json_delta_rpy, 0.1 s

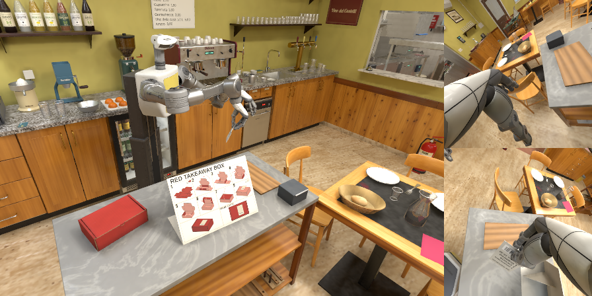R 579 -187 1133, -36 -9 -93, 90 22 -37, 0, tips 17 42 134, 25 55 135, 6 54 135, -11 52 132. L 576 192 1083, 0 0 -100, -97 23 0, 104, tips 9 10 133, 25 -112 135, 6 -113 136, -12 -113 131. Base. Camera 816 -1489 1723, -20 85 -49, 97 25 3

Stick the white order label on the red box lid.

{"base": {"forward": -1.2, "left": -1.1, "turn_left": -0.1}}
